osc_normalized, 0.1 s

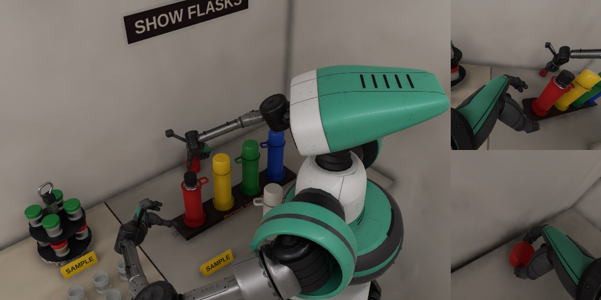R 600 -444 41, 25 0 -97, 3 -100 0, 62, tips 15 9 125, 23 86 126, 6 87 125, -10 40 65, -21 39 59. L 493 -47 152, -41 -71 -57, -87 50 0, 80, tips 15 1 124, 24 -94 126, 6 -94 125, -10 -40 66, -21 -39 59. Base. Camera -81 758 1116, 33 -73 -60, -92 -38 -3

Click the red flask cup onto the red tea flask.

[-0.002, 0.001, -0.009, 0.000, 0.000, 0.000, -0.18, 0.000, 0.000, 0.000, 0.000, -0.010, 0.000, 0.000, -0.010, 0.000, 0.000, 0.000, 0.000, 0.000, 0.000, 0.000, 0.000, 0.000, 0.000, 0.000, 0.000, 0.000, -0.66, 0.000, 0.000, 0.000, 0.000, 0.000, 0.000, 0.000, 0.000, 0.000, 0.000, 0.000, 0.000, 0.000, 0.000, 0.000, 0.000, 0.000, 0.000]
